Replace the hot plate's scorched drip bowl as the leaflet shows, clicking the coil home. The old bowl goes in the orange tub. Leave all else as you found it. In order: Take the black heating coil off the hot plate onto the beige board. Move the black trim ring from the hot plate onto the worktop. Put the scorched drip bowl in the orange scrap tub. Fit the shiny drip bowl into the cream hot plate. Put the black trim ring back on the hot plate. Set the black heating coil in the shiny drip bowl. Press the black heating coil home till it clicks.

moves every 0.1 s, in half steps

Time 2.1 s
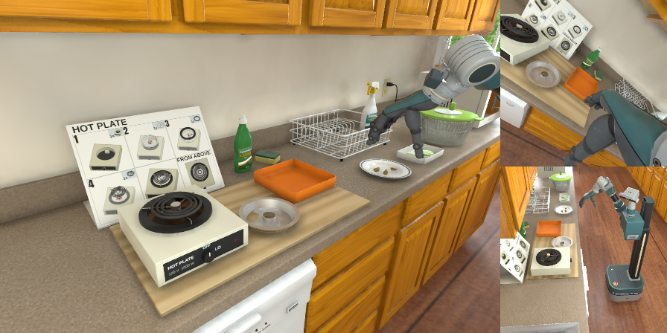C523 R581560418500600500438500579096t515488623i521606624m504606625r487607622l472604602e670543423

R500500496
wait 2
R500500498e502492506
Re502486510
Re503482512
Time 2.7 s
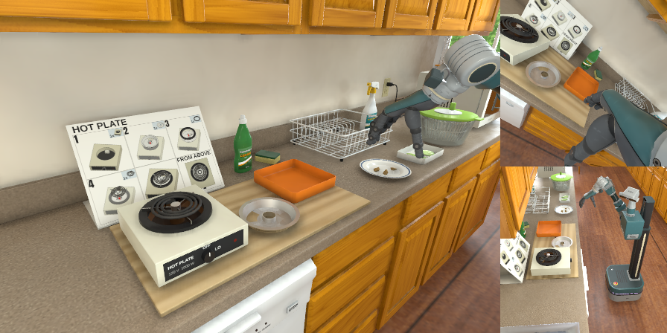C523 R581560418499600500438500579096t515488623i521606624m504606625r487607622l472604602e670541424

Re503482512
Re505478512
Re505474512
Re505472514
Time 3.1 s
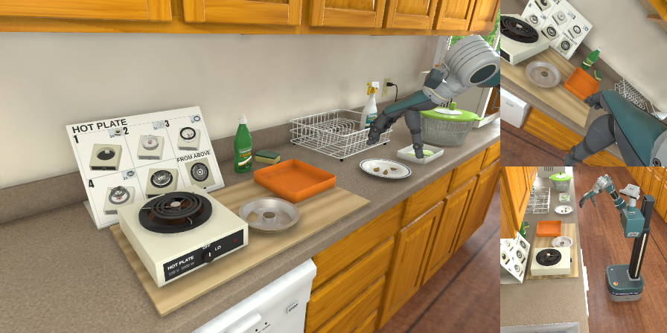C523 R581560418499600500438500579096t515488623i521606624m504606625r487607622l472604602e671536427

R500502498e503470516
Re503470516
Re501470514
Re501470514
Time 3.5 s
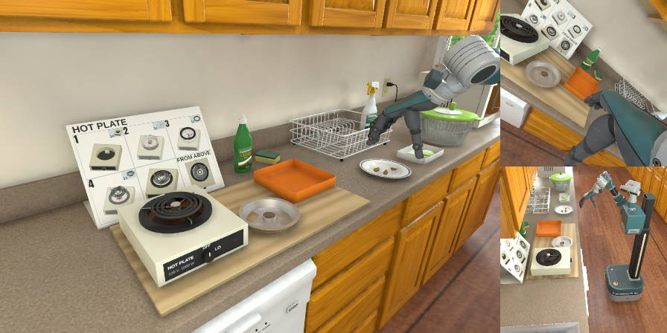C523 R581560418500600500438500579096t515488623i521606624m504606625r487607622l472604602e672530430

Re501470514
Re501470512
R498498498e499470512
Re499470512
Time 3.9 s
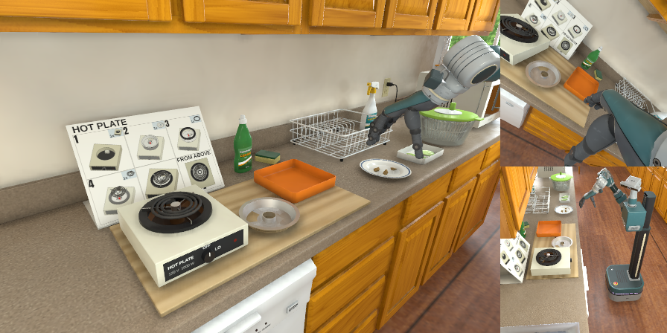C523 R581560418500600500438500579096t515488623i521606624m504606625r487607622l472604602e672523432

Re499470512
Re499470512
Re496468510
R500498496e496472510
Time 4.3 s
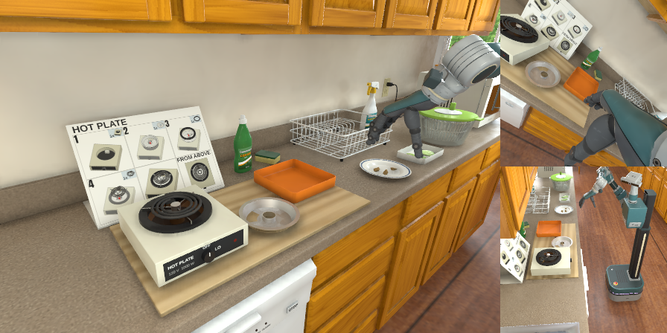C523 R581560418500600500438500579096t515488623i521606624m504606625r487607622l472604602e672516434

Re496480508
Re498486506
hold
Re498492502
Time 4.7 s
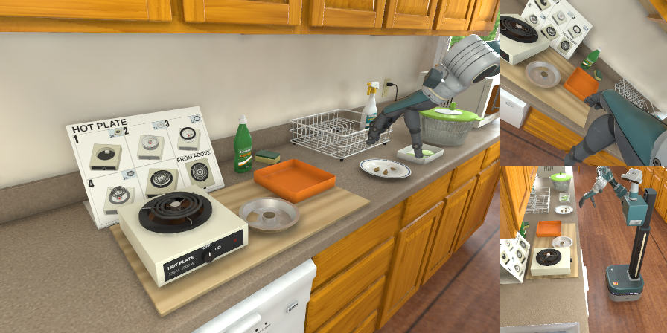C523 R581560418500600499438500579096t515488623i521606624m504606625r487607622l472604602e672513436

hold
hold
hold
hold
hold
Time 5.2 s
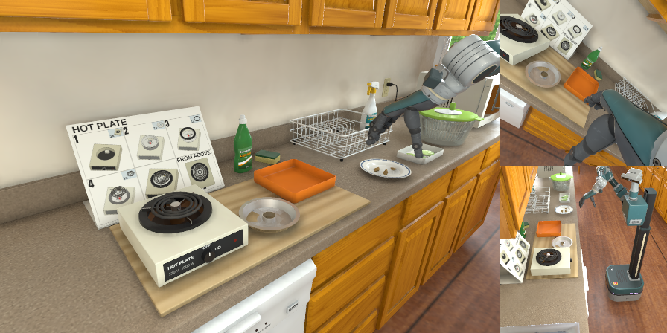C523 R581560418500600499438500579096t515488623i521606624m504606625r487607622l472604602e672512436

Ri499500500m500490500r500497501
Ri497500500m500466493r500476499l501488505
Ri495500500m501445471r501442481l505457504
Ri495500500m502452457r502441455l507438480
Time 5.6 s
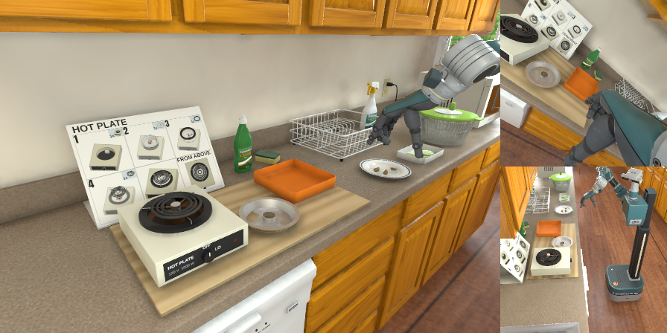C523 R581560418500600499438500579078t515488623i517605624m505558607r488561613l475574609e672512436

Rm501474462r503463450l505451456
Rl503479459
Rm501498493r501499489l501498478
Rm501500495l500501492
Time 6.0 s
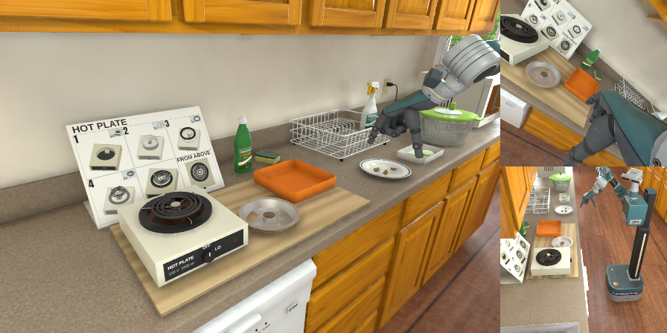C523 R581560418500600499438500579072t515488623i515605624m506543578r490540570l479538563e672512436

Rr500500498
Rr500501496l500500497
B501502500
Rr500500498 B503508500
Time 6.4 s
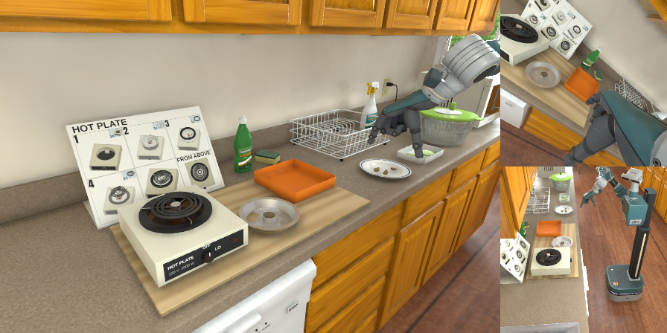C523 R581560418499600499438500579072t515488623i515605624m507544575r490540566l479539560e671512436

B505516500
B508525500
B512534500
B515542500
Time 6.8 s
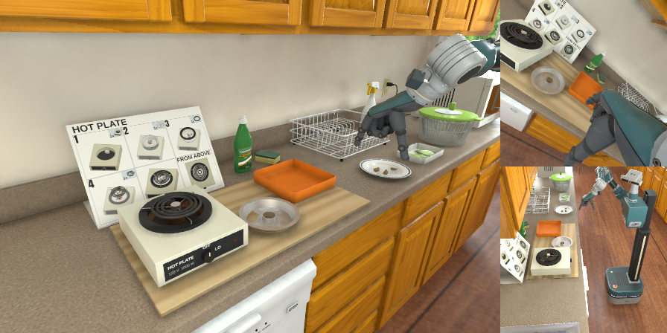C523 R569560413500600499438500579072t515488623i515605624m507544575r490540566l479539559e661512432

B517548501
B518554501
B520559500
B521563500
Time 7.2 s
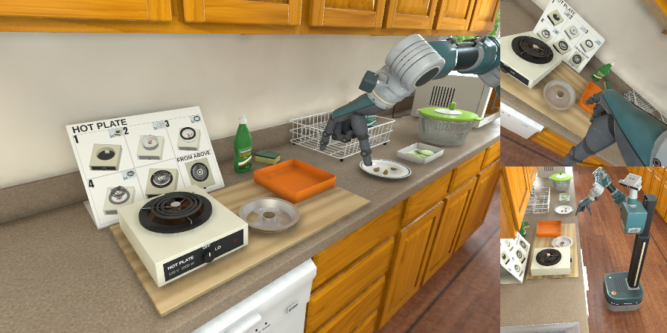C523 R546560405500600499438500579072t515488623i515605624m507544575r490540566l479539559e639512425

B522565500
B522566500
B523567500
B523567501
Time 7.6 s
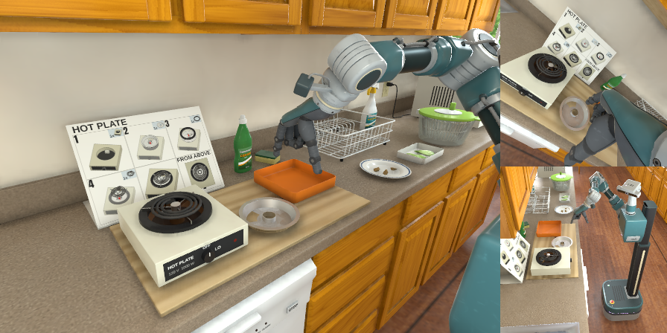C523 R517560395500600499438500578072t515488623i515605624m507544575r490540566l479539559e611512415

B522565501
B521562500
B520557500
B518552500
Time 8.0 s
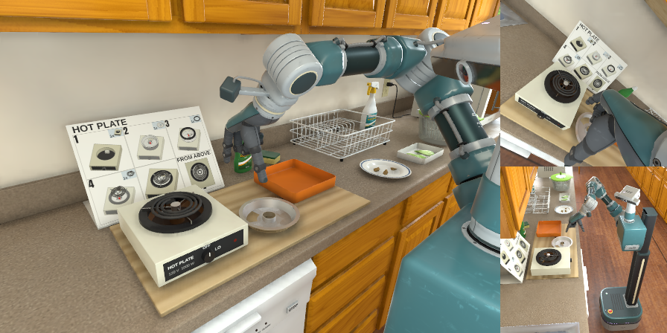C523 R491560386500600500438500578072t515488623i515605624m507544575r490540566l479539559e584512406

B515546500
B513539500
B511532500
B508524500
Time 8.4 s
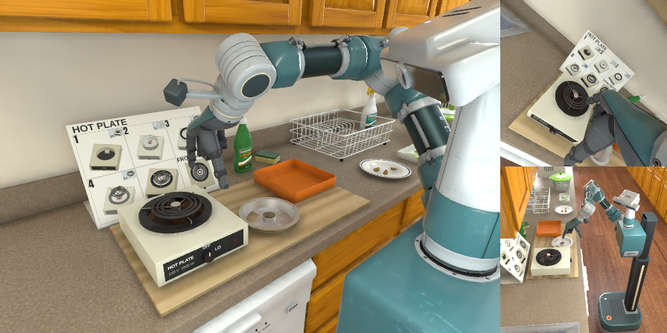C523 R475560380500600500438500578072t515488623i515605624m507544575r490540566l479539559e567512399

B505515500
B502506500
hold
hold
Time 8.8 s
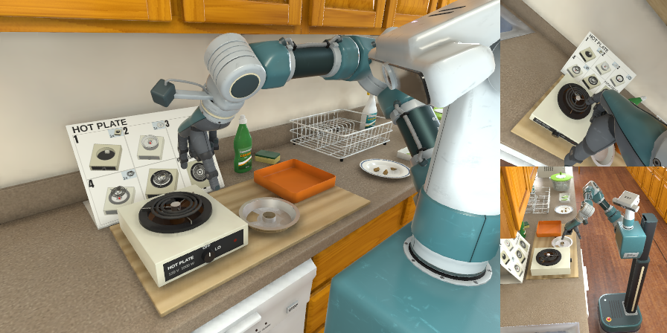C523 R473560380500600500438500578072t515488623i515605624m507544575r490540566l479539559e563512398

hold
hold
hold
hold
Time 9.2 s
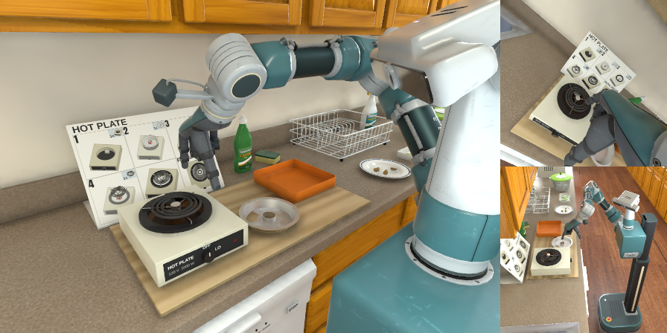C523 R473560380500600499438500578072t515488623i515605624m507544575r490540566l479539559e563512398

hold
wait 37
R498500498i500498501
R492498506500504500500t500506502i500488502
R487496517500508500500t500511501i500483501
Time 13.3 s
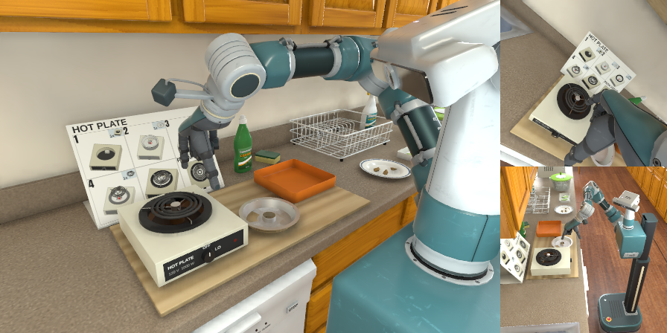C523 R472560380500600499439500579069t515489623i515601625m507544575r490540566l479539559e562512398

R475506533500514500500t500511501
R468520547500520500500t500511500i500490500
R458534560502524500500t500511500i500489500
R455540566502526500500t500512500i500487500e454520500
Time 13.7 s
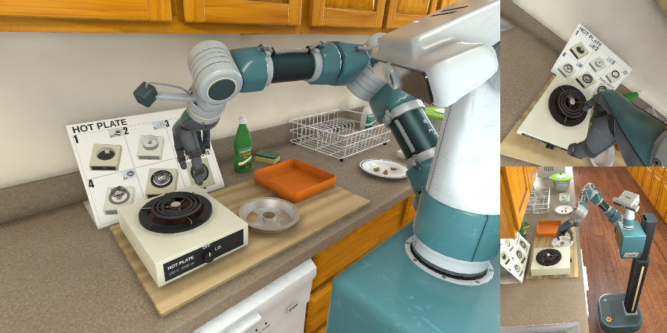C523 R466564391500600499450501587045t515504625i515583625m507544575r490540566l479539559e556515399

R453546568502528500500t500511500i500488500e450522498
R453548568500530500500t500510500i500490500e446528500
R455552564500528502500t500510500i500495500e444534500
R458554560502528502500t500509500i500496500
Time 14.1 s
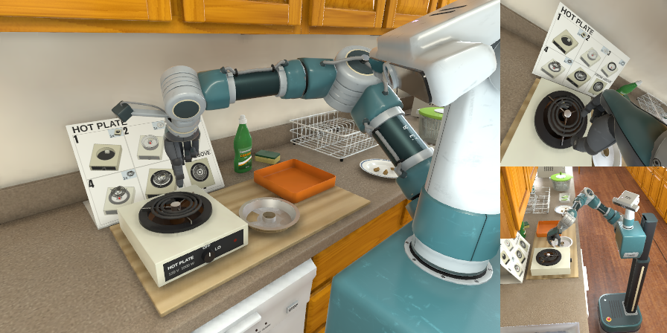C523 R455575406500600499469501595025t515517625i515570625m507544575r490540566l479539559e545521398

R466552549502524502500t500501499i500496499
R473548535502520500500t501515496i502482495m500500498r500501498l500501499
R485540519502516500500t500504500i499500500m499500500r499500500l500501500
R494530506502510500500t501511498i501493498m500500499r500500499l500500499
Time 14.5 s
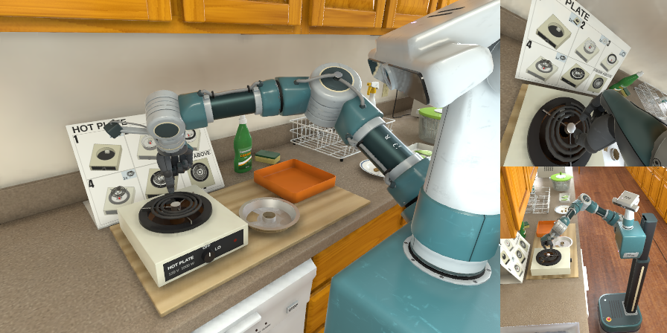C523 R449585414500600500484500599008t516529623i516559623m506544573r490540565l479539559e537528398

R500516500t499495502i499509503m500500501r500500501l500500501
Rt499497501
Ri499507502
hold
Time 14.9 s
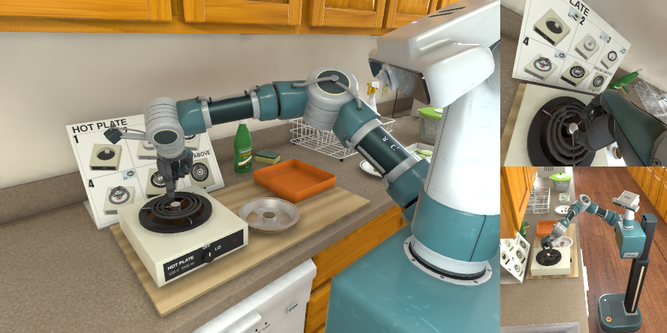C523 R449587415500600500486500599015t515526624i515568626m506544574r490540566l478539560e536529398

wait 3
R500498496
hold
R500498496
hold
hold
R504510496500502500500
R508520496
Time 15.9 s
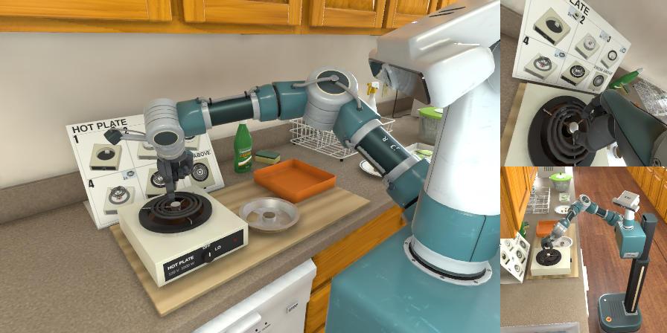C523 R450589414500600500487500599015t515525624i515568626m506544574r490540566l478539560e536529398

R508526498
R504528498
R502528496e496508502
R500528496e494508502
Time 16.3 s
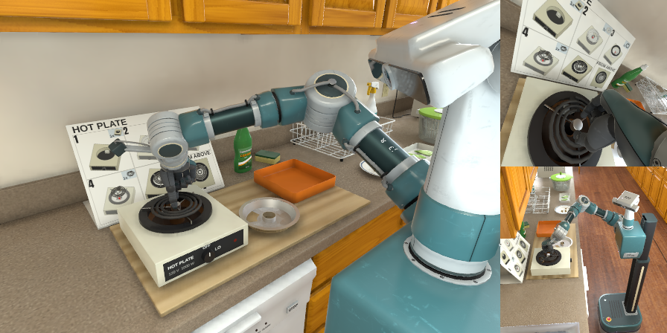C523 R451594414500600500487500599015t515525624i515568626m506544574r490540566l478539560e536530400

R500526496e494510504
R500524498e494512504
R500514498
hold
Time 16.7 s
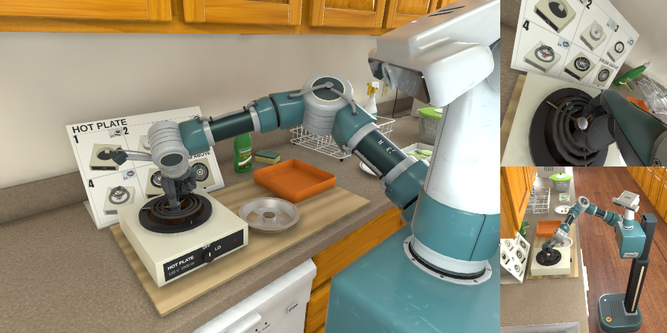C523 R451599414500600500487500599015t515526624i515568626m506544574r490540566l478539560e535532400

Rt500499500
hold
Rt500502500i500496499
R502500496t500508500i500494499
Rt500510500i500495500
R502500498t501505499i501494499
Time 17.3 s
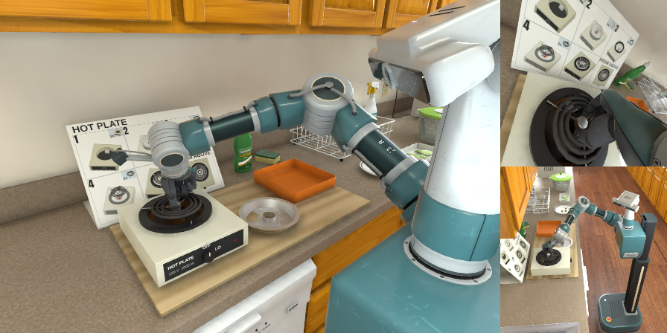C523 R451599414500600500487500599009t515530625i515566626m506544574r490540566l478539560e535532400

R502502498t502518493i504479492m500500497r500500497l501500498
Rt504531485i507466483
R500504498t504535483i506464481m500500497r500500497l501500497
R500504496t504537482i507464481m500500497r500500497
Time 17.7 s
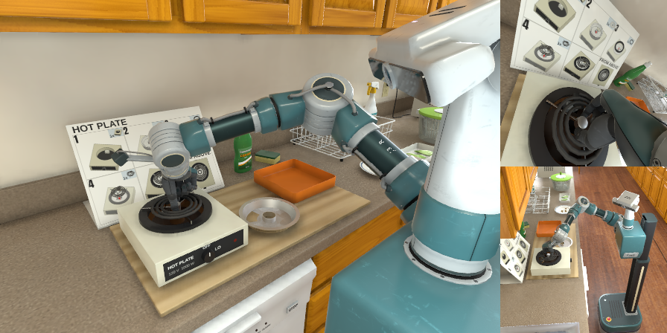C523 R451599414500600500487500599007t515531624i516563625m507544571r490540563l479539557e535532401

R500504496t504533485i507467485m500500497r500500497l501500498
Rt504536482i507464481m500500497r500500497l500500498
Rm500500497r500500497l500500498
Rm500500497l500500498
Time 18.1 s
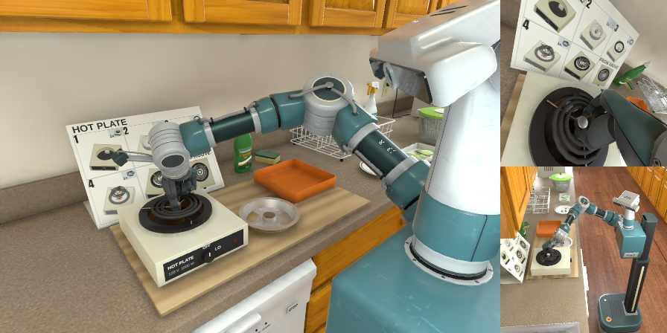C523 R451599414500600500487500599007t515532624i515563625m507544567r490540559l479539554e535532401

Rm500500497r500501497l500501498
hold
R500500498t504535483m500500497l500501498
R500496498
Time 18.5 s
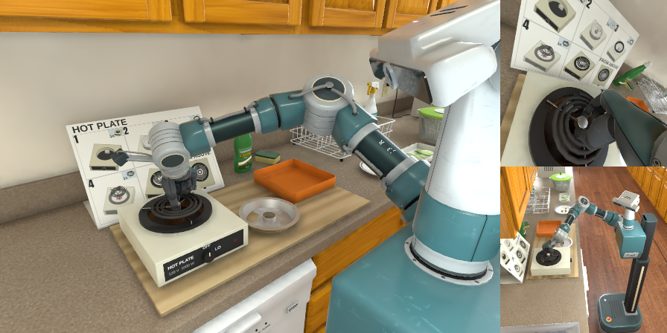C523 R451599414500600500487500599007t515532624i515563625m507544564r490541557l478541552e535532401

R500492498m500501498r499501499l500501499
R500488496t503529487i506469486l500501499
R500484496500500502500t502522492i504477491m500501499r500501499
R500482496t503525490i505473489r500501499l500501499
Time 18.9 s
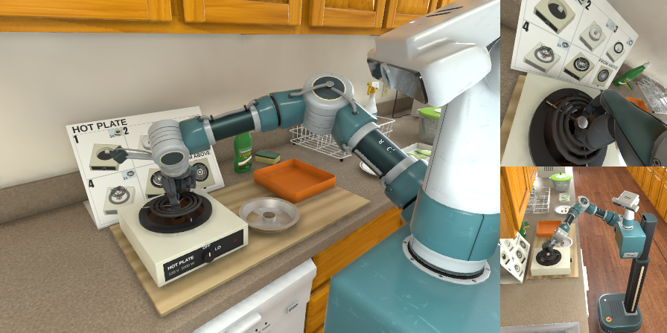C523 R451597414500600500487500599008t515531624i515564625m507545562r490542556l478542551e536532400

R502486496t504529488i506470487
R500492498t502522492i504476491r500501499
R500490498i504477491
R500488498t503526490i505473489
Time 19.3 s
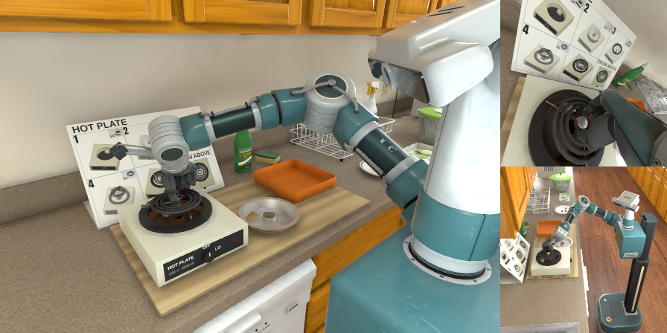C523 R451595414500600500487500599008t515531624i515564625m507545562r490543555l478542550e536531400

R500484498t503530487i506470486
R500484498t504533485i507466483
R500482496t505536483i508463481m500500501r499500500
R502482496
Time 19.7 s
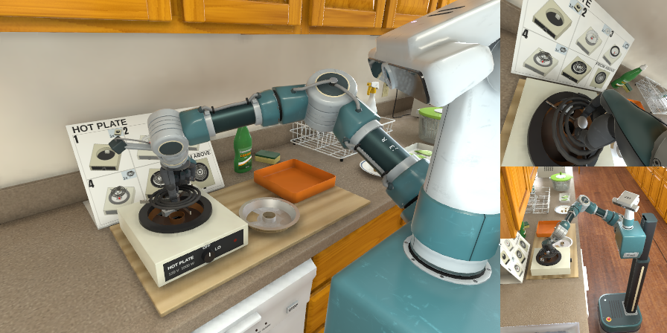C523 R451592414500600500487500599008t515531624i515563625m507545562r490543555l478542550e537530400

R502486498t505536482
hold
hold
R500498496
R500496496
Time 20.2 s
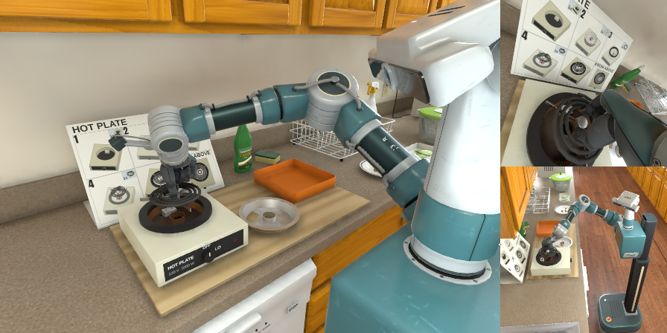C523 R451591414500600500487500599008t515532624i515563625m507545563r489543555l478542550e537529400

R500482496
R504468502502502500500
R517464523504506502500e516484499
R532472549508508504500e532486511
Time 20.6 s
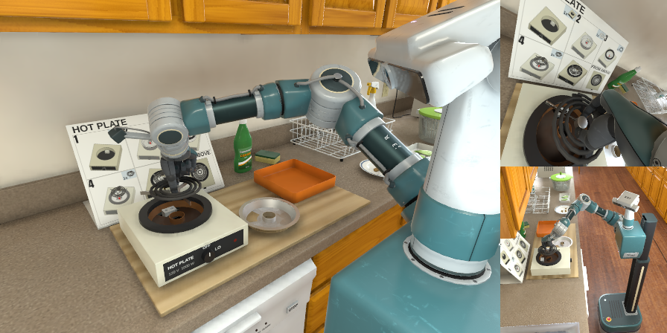C523 R452586416499600501489499599008t515532624i515563625m507545563r489543555l478542550e538527399

R547488572510510506500e543494524
R556506584510512506500e549504530
R558518588510512506500e549510532
R556522586512512505500e547514532
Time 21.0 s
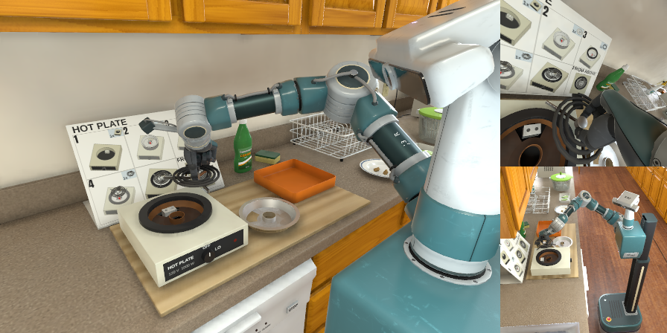C523 R463587434496600508497492600008t515532623i515563625m507545563r489543555l478542550e549527405

R554528584512512507500e541518530
R551538582512512507500e537522528
R549548576512512505500e529528527
R545556568510512506500e525542531
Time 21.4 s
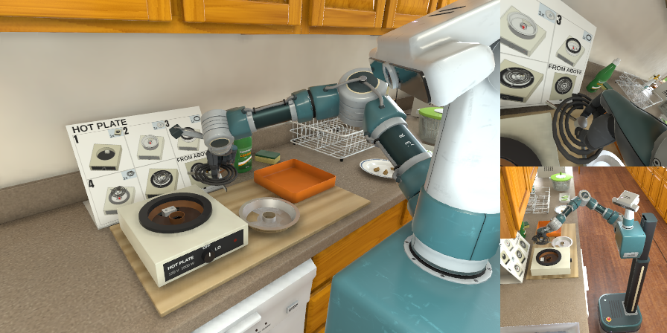C523 R474595453492598517506483598008t515532623i515563625m507545563r489543555l478542550e557531412

R532564549510510506500e517556533
R521564531510510504500e505550526
R510552512506508504500e495534514
R504538500504504502500e492520506
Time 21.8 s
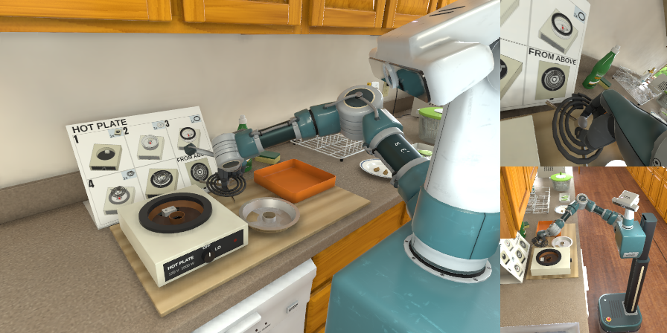C523 R479609461490597523514478597008t515532623i515563625m507545563r489543555l478542550e559540417

R500526496
R500520496
R500510498
hold
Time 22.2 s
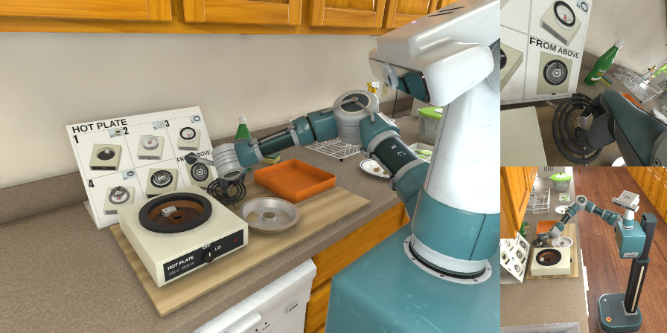C523 R479614461490597524514478596008t515532624i515563625m507545563r489543555l478542550e558543417

hold
R498500496502500498500t503528489i505471487
R498500496504502498500t501510497i502490497e492512502
Rt500499500i499500500e498518506
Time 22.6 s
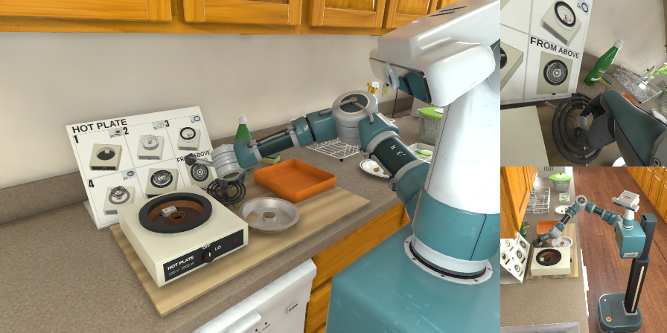C523 R479614461491596525514476596009t515531624i517564625m507545563r489543555l478542550e558543417

R500496496t500499500i499501500
R504484492t500499500i499501500
R503466488500498498500t500499500i500502500
R501442486498492496500t500497499i500503499
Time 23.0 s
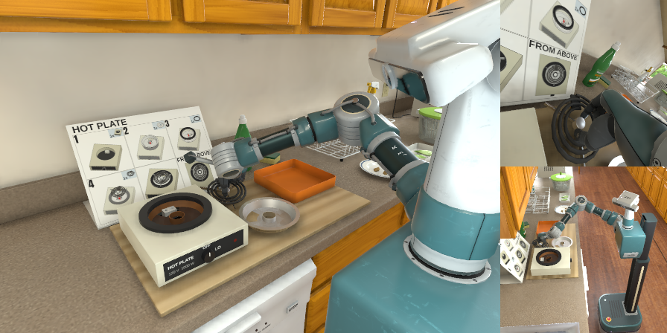C523 R479611460491596526514476596012t515529624i515566626m507545563r489543555l478542550e559543418

R497426482494482496500t500496500m500500501r500500501l500499501
R493418466490474494500i500501500m500499505r501497503l500500503
R486418447488470493500m500498507r500499505l500499503
R479434423488468491500m499498508r500497505l501498506
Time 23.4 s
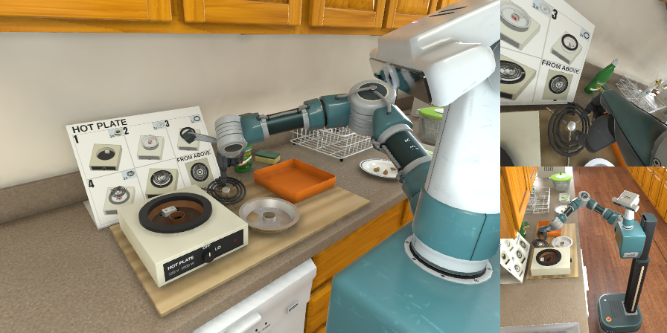C523 R478594453492598518497482598016t515525624i515569625m507544567r490541558l478542553e565536416

R474454407488466491500m499500502r500499506l501499503e503470486
R470476399490466490500m500500502e493476486
R470488395488466493500m500500502r500501503l500500502e488484489
R470500395488466491500m500499503r500500502
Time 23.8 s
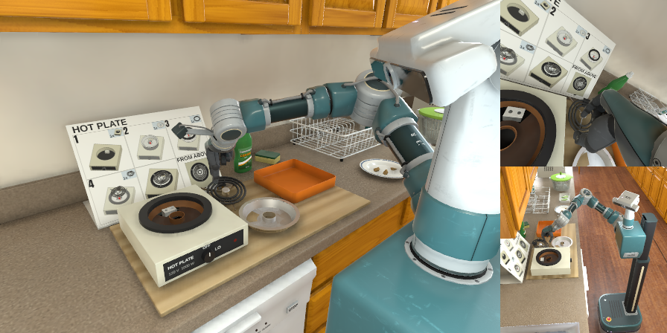C523 R472588433495600508471491595016t515525624i515569625m506543571r490540564l478541556e564531413

R470504395488466491500m500500502r500500502
R470508395488468493500m500501502
R470510399488468493500l501500501
R472514409488472493500e470500491
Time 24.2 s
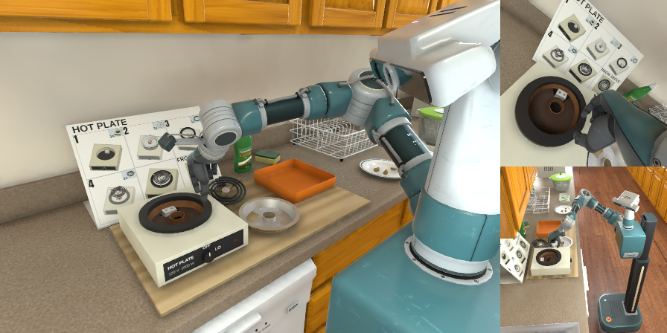C523 R466589411500600499449501586016t515525624i515569625m506543574r490540566l478540558e559530412

R477518423490476492500
R486518449494482496500l500499501
R493520470496488498500
R497512488
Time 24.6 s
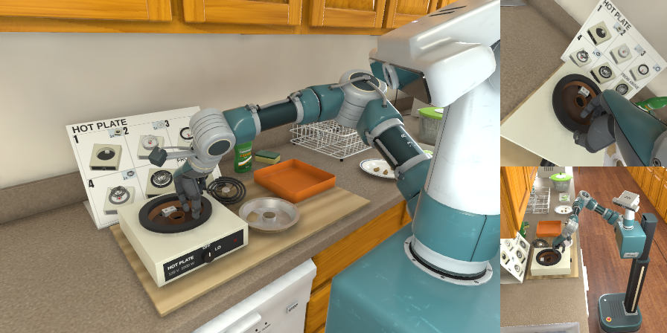C523 R463593399505600494438507578016t515525624i515569625m506544574r490540566l478539559e554531411

hold
hold
R498510496t501497500i500503500
R498522496
